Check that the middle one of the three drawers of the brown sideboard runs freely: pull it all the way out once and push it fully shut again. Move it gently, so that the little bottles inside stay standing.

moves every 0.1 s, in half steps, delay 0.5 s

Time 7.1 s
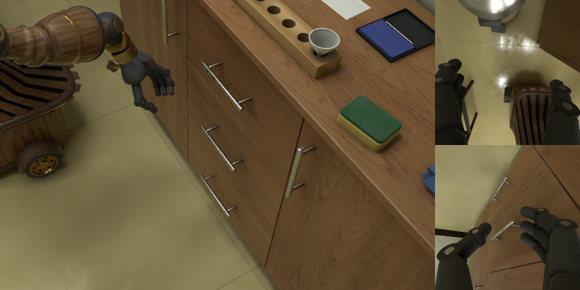C552 R477756480550585487542490590044t500467645i523528646m500528646r477528646e403661430 L411739661500600500552500415126t500576645i523426647m500426647r477426647e342710619

R547510438526518481500
R543512437527516484500
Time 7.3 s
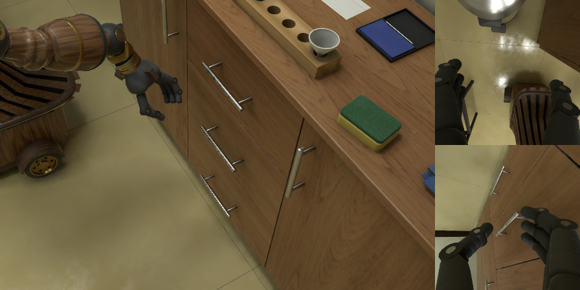C552 R483757475557581487548480585036t500472644i523526646m500526646r477526646e404660430 L411739661500600500552500415126t500576645i523426647m500426647r477426647e342710619

R535514439526514489500
R527512447523510494500
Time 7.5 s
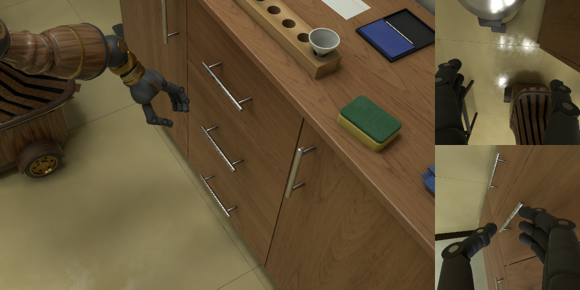C552 R488759469563577487553470579037t500473644i523527646m500527646r477527646e405659429 L411739661500600500552500415126t500576645i523426647m500426647r477426647e342710619

R518508460518506497500
R510504475510504499500
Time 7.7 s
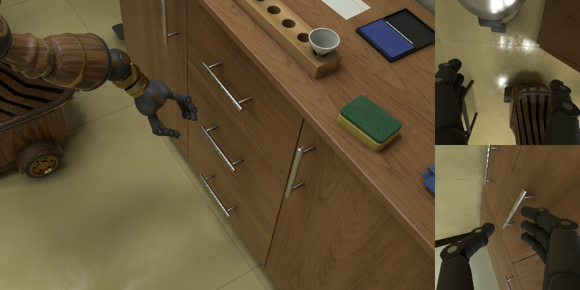C552 R493760462567573490556459572041t500470645i523529646m500529646r477529646e406657429 L411739661500600500552500415126t500576645i523426647m500426647r477426647e342710619

R503502489
hold
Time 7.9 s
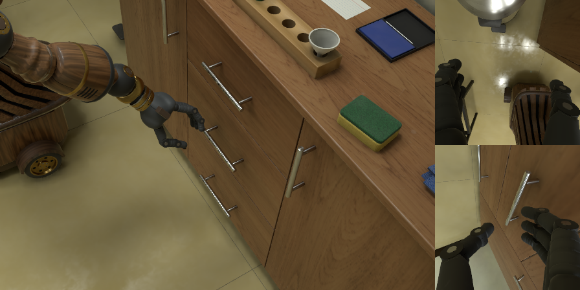C552 R497761455570571494557449565041t500470645i523529646m500529646r477529646e407656429 L411739661500600500552500415126t500576645i523426647m500426647r477426647e342710619

hold
R502500501
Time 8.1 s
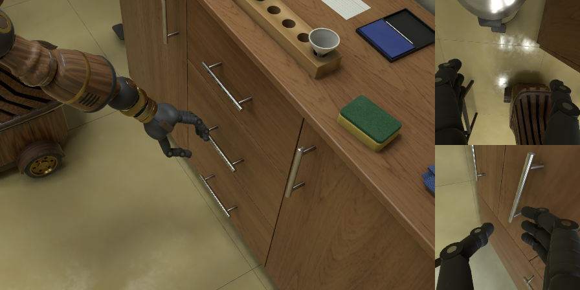C552 R499762450571571497558444559041t500470645i523529646m500529646r477529646e408655428 L411739661500600500552500415126t500576645i523426647m500426647r477426647e342710619

R511508511
R524516520502500499500
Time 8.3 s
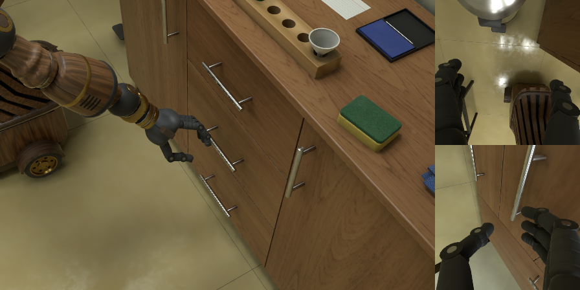C552 R500763449571571498559443558041t500470645i523529646m500529646r477529646e408655428 L411739661500600500552500415126t500576645i523426647m500426647r477426647e342710619

R533522529
R538528533
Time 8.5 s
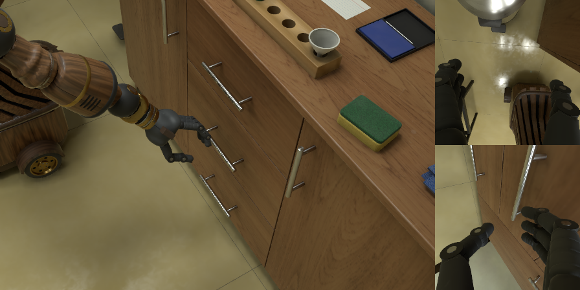C552 R500763449571571498559443558041t500470645i523529646m500529646r477529646e408655429 L411739661500600500552500415126t500576645i523426647m500426647r477426647e342710619

R538534533
R534538526
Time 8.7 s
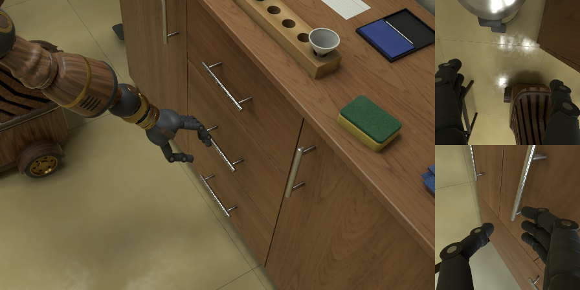C552 R501763450571571497558443558041t500470645i523529646m500529646r477529646e408658429 L411739661500600500552500415126t500576645i523426647m500426647r477426647e342710619

R523542517
R513546509
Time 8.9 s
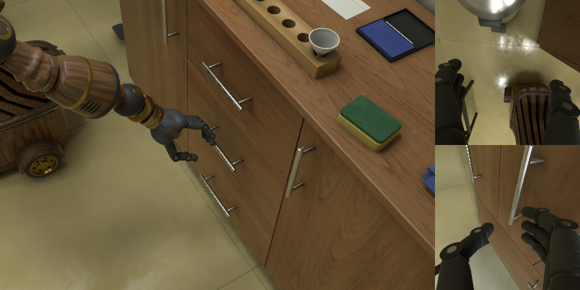C552 R504766453571570498558443558041t500470645i523529646m500529646r477529646e406664432 L411739661500600500552500415126t500576645i523426647m500426647r477426647e342710619

R503540505
R501532502
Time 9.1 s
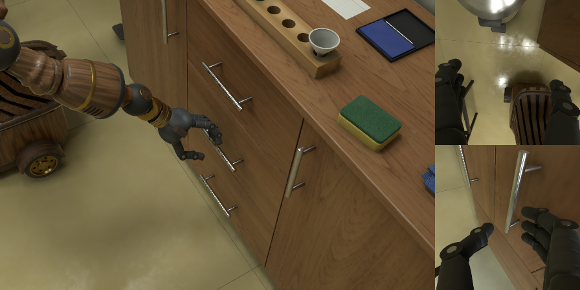C552 R509770456571570498558443557041t500470645i523529646m500529646r477529646e405673438 L411739661500600500552500415126t500576645i523426647m500426647r477426647e342710619

R500516500
hold
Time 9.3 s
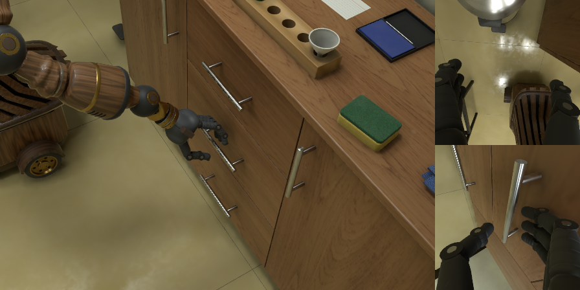C552 R512774458571570498558443557041t500470645i523529646m500529646r477529646e406680443 L411739661500600500552500415126t500576645i523426647m500426647r477426647e342710619

R500498500
hold
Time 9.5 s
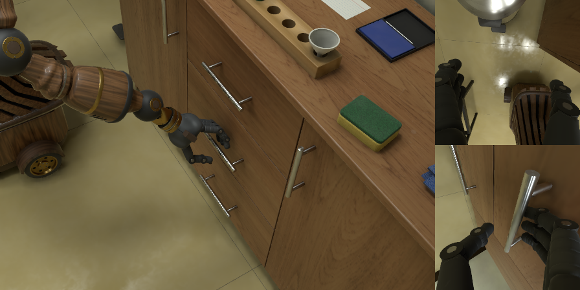C552 R512779459571570498558443558041t500470645i523529646m500529646r477529646e406684447 L411739661500600500552500415126t500576645i523426647m500426647r477426647e342710619

R498500501
R493500496
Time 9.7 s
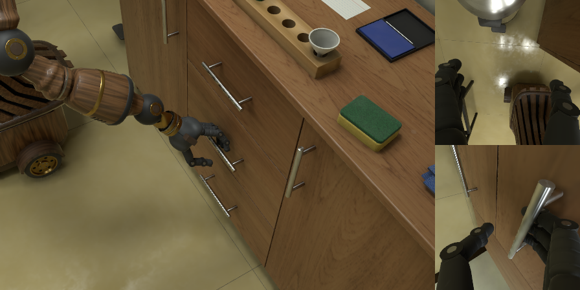C552 R512782459571570498558443558041t500470645i523529646m500529646r477529646e406686449 L411739661500600500552500415126t500576645i523426647m500426647r477426647e342710619

R487500491499500498500
R480498487
R470500481499498498500
R457500472497498497500r500496499
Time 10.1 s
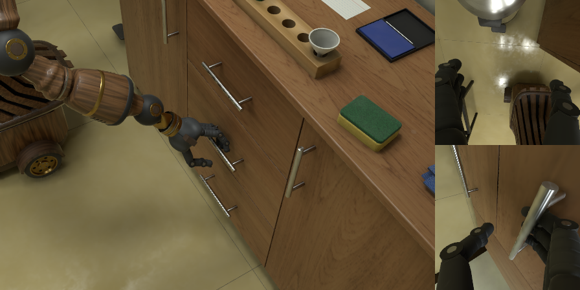C552 R512781459571570498558443558041t500470645i523529646m500529646r477529646e406686449 L411739661500600500552500415126t500576645i523426647m500426647r477426647e342710619

R445500463i500497500r500494499
R437502459497500495500i500495500m500496499r500493499
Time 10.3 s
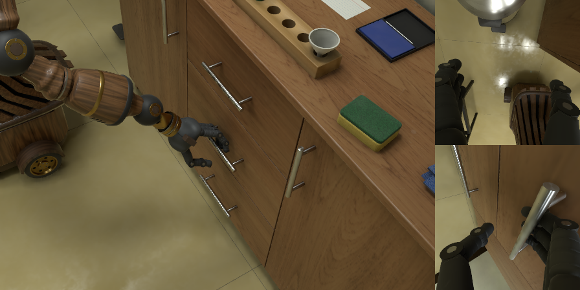C552 R511782458571570498558443558041t500470645i523529646m500529646r477529646e405685448 L411739661500600500552500415126t500576645i523426647m500426647r477426647e342710619

R435502457m500495499r500492498
R433502458498498494500i500494499r500491498
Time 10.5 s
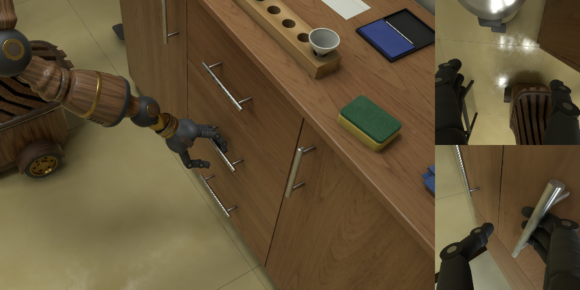C552 R510781457572570498557442558044t500470645i523531647m500531647r477533647e403684447 L411739661500600500552500415126t500576645i523426647m500426647r477426647e342710619

R433502458497498495500i500493499m500494499r500490498
R432502456497498495500i500493499r500490498
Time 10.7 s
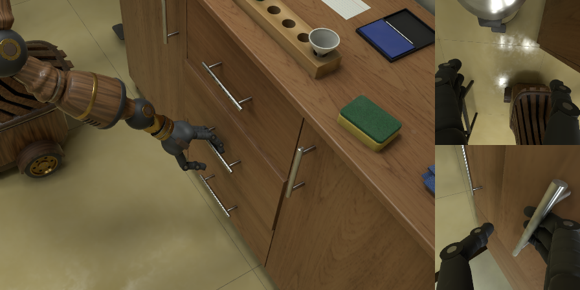C552 R505781454572569498557442559045t500470645i523533647m500532647r477534648e401682444 L411739661500600500552500415126t500576645i523426647m500426647r477426647e342710619

R432504456497498495500i500493499m500495499r500490498
R430504457497498495500i500492499m500495499
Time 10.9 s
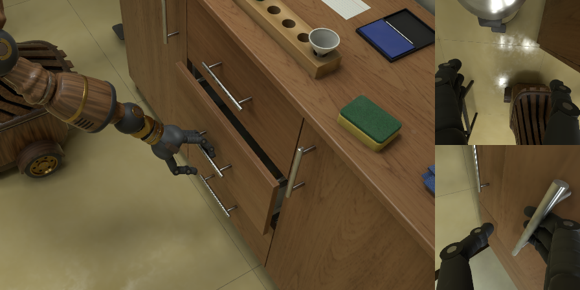C552 R499781451573568497556442560045t500470645i523533647m500532647r477534648e397679441 L411739661500600500552500415126t500576645i523426647m500426647r477426647e342710619

R430504457497500495500r500490497
R430504455497500495500
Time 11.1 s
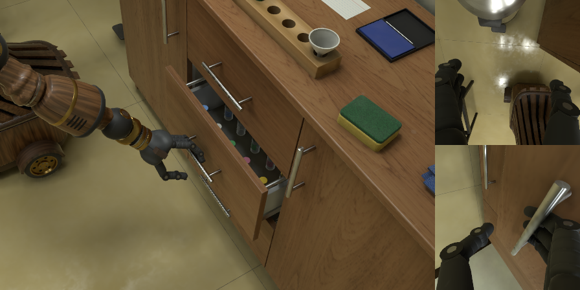C552 R492781446575567497554442560044t500470645i523532647m500531647r477533647e394676439 L411739661500600500552500415126t500576645i523426647m500426647r477426647e342710619

R430504455497498495500i500492499
R430504455497498495500i500492500
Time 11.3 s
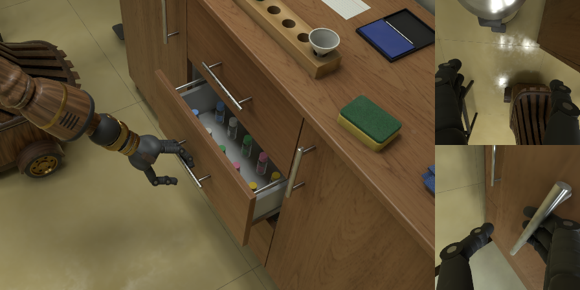C552 R486781442576565497553441562043t500470645i523531647m500530647r477531647e391674437 L411739661500600500552500415126t500576645i523426647m500426647r477426647e342710619

R430504455497498495500
R430504457495498495500m500498500r500492498
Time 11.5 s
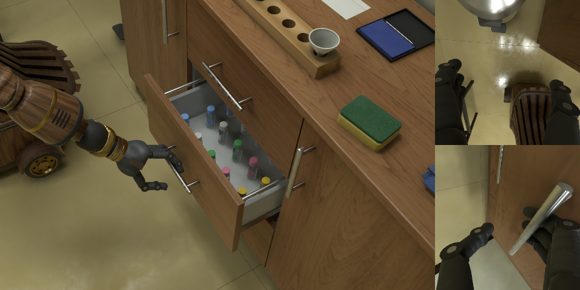C552 R479781438577564497551441562042t500470645i523531646m500529646r477530647e387672435 L411739661500600500552500415126t500576645i523426647m500426647r477426647e342710619

R433506458495498495500
R438506461497498495500i500491499m500499500
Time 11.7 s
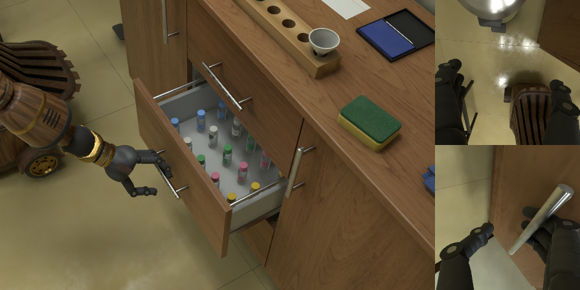C552 R473781434578563497550441563041t500470645i523530646m500528646r477529647e384670434 L411739661500600500552500415126t500576645i523426647m500426647r477426647e342710619

R445506465497500495500m500501500
R453506471495500497500m500501500r500494499
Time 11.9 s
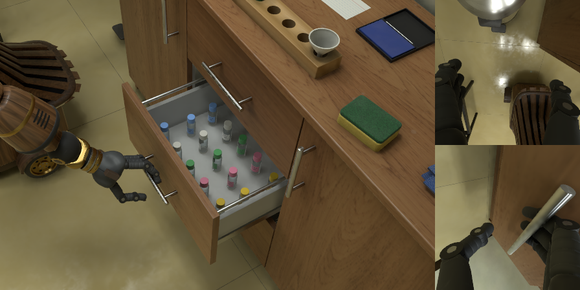C552 R466781430579561497549440564040t500470645i523530647m500527646r477529646e381669434 L411739661500600500552500415126t500576645i523426647m500426647r477426647e342710619

R460504475495498497500m500502500r500495499
R463504477i500490498
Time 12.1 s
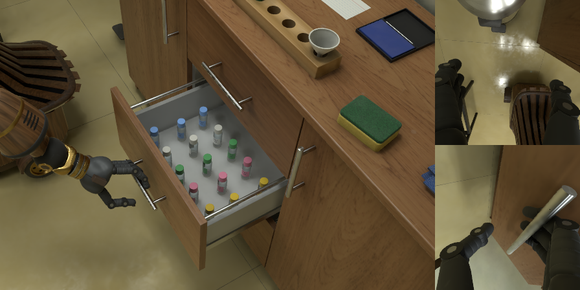C552 R460781426580560497547441565039t500470645i523530647m500527646r477528646e378668434 L411739661500600500552500415126t500576645i523426647m500426647r477426647e342710619

R465506478r500496499
R470506481
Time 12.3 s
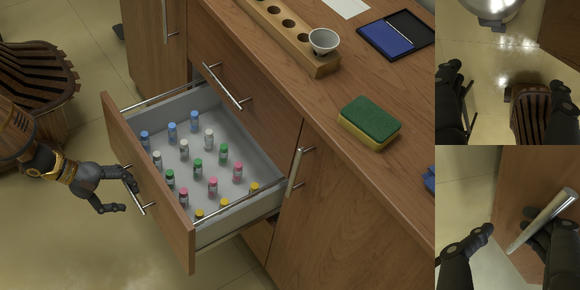C552 R455782423581559497546440565039t500470645i523530647m500526646r477527646e376668434 L411739661500600500552500415126t500576645i523426647m500426647r477426647e342710619

R473504484r500497499
R480504489i500490499
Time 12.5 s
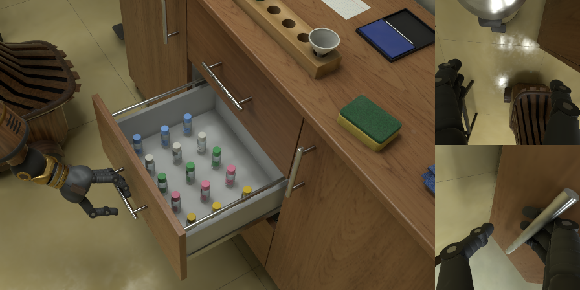C552 R451782421581558496546440566040t500470645i523530647m500527646r477527646e374668434 L411739661500600500552500415126t500576645i523426647m500426647r477426647e342710619

Rr500497499
R483504490
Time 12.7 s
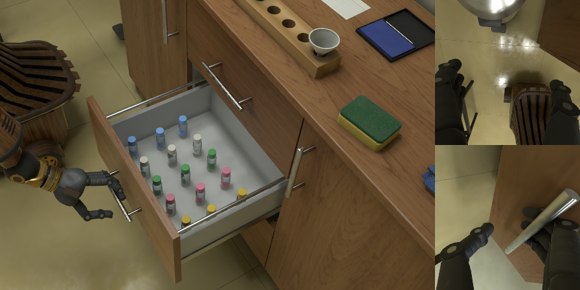C552 R448782419582557496545440566041t500470645i523530647m500528646r477527646e373668435 L411739661500600500552500415126t500576645i523426647m500426647r477426647e342710619

Ri500487499r500497500
R483504492
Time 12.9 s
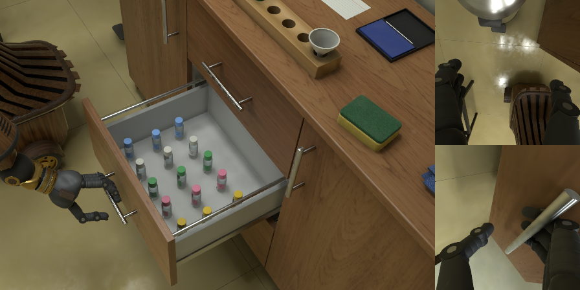C552 R446782418582557496545440566041t500470645i523530646m500528646r477527646e372668435 L411739661500600500552500415126t500576645i523426647m500426647r477426647e342710619

R491504496i500486498
R501504502i500485498
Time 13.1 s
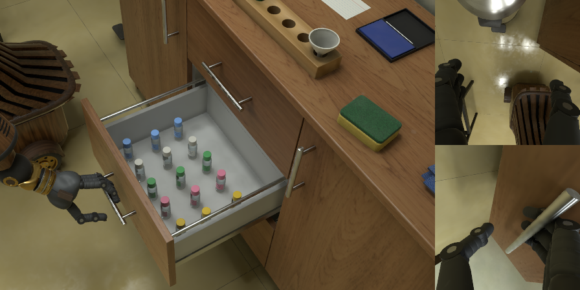C552 R446782417582557496545440566041t500470645i523531646m500528646r477528646e372668435 L411739661500600500552500415126t500576645i523426647m500426647r477426647e342710619

R510504508i500485498r500497499
R523504515i500487498r500499499
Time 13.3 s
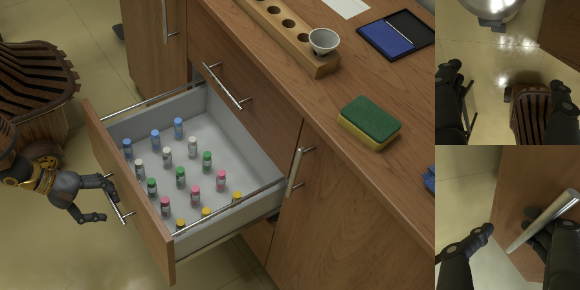C552 R446782417582557496545440566041t500470645i523532647m500529646r477529647e372668435 L411739661500600500552500415126t500576645i523426647m500426647r477426647e342710619

R535502522500500500500r500502500
R548498531501500502500i500501500r500503500
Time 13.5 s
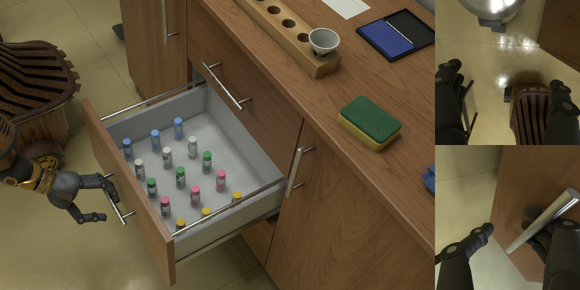C552 R446782417582558496546440566041t500470645i523532647m500529646r477528647e372668435 L411739661500600500552500415126t500576645i523426647m500426647r477426647e342710619

R563498541503500503500i500509502m500504501r500503501
R575500548503500503500i500511502m500507502
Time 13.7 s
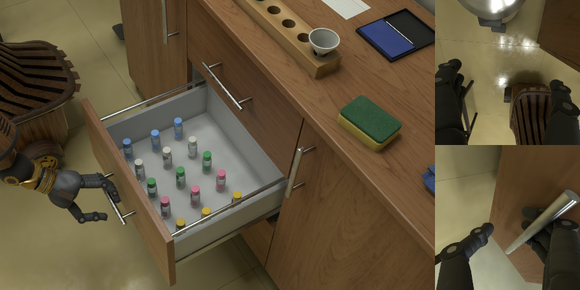C552 R447782418581558496546440566041t500470645i523525646m500529646r477526646e373668435 L411739661500600500552500415126t500576645i523426647m500426647r477426647e342710619

R577498548502502506500i500511501m500509502r500504501
R577496548502502506500i500511501m500508501r500503500 L500500500
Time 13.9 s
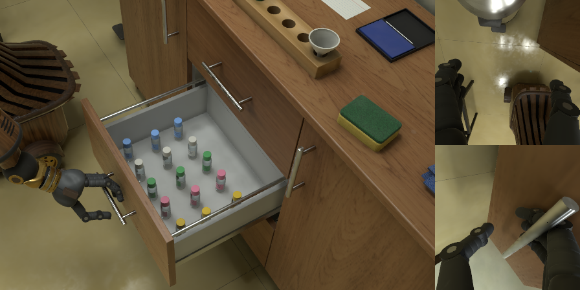C552 R450782420581558496546441566038t500470645i523518645m500525646r477526646e374669435 L411739661500600500552500415126t500576645i523426647m500426647r477426647e342710619

R575496548503502505500i500511501m500508501r500503500
R575496548503502505500i500512501m500508501
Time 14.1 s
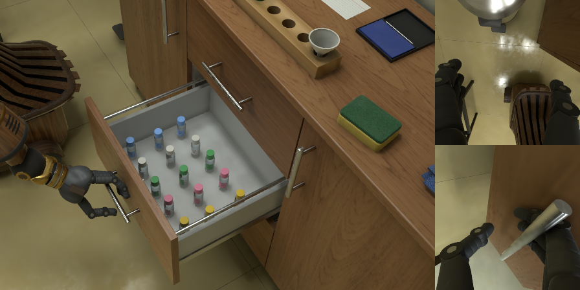C552 R455782424581559496547440565036t500470645i523519645m500523645r477526646e376669434 L411739661500600500552500415126t500576645i523426647m500426647r477426647e342710619

R575496548503502505500i500512501m500508501
R578496550505502505500i500512501
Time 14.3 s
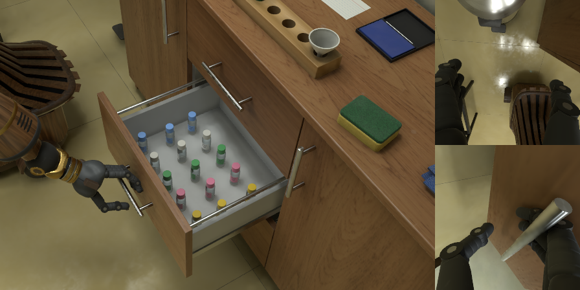C552 R463782428580561496548441565038t500470645i523522646m500525646r477528647e380669434 L411739661500600500552500415126t500576645i523426647m500426647r477426647e342710619

R578496550505502505500i500512501r500499500
R575494548503504505500
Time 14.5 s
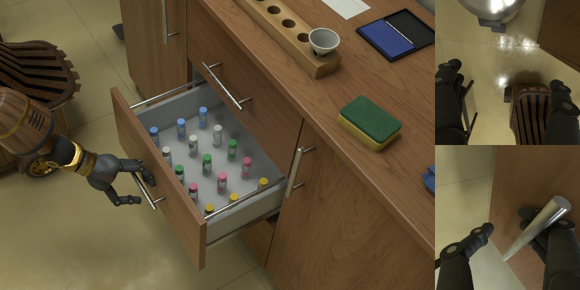C552 R470782433578562497550441564039t500470645i523524646m500527646r477529647e383671435 L411739661500600500552500415126t500576645i523426647m500426647r477426647e342710619

R573494547503504505500i500512501
R570496545503502505500i500512502
